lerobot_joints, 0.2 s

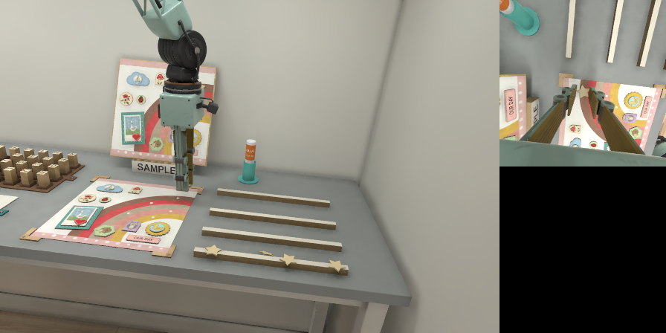R joints 39 41 105 -1 33 54, 620 -489 61, 1 -2 -100, -100 4 -1, 33. Torso joints 121. Camera -198 -687 464, 92 3 -39, 6 -99 8
{"j1.pos": 39.3, "j2.pos": 41.5, "j3.pos": 105.0, "j4.pos": -1.4, "j5.pos": 32.5, "j6.pos": 54.4, "grip.pos": 19, "t1.pos": 120.7}

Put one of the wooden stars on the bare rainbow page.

{"j1.pos": 38.7, "j2.pos": 42.6, "j3.pos": 106.2, "j4.pos": -0.4, "j5.pos": 31.1, "j6.pos": 53.4, "grip.pos": 16, "t1.pos": 120.5}
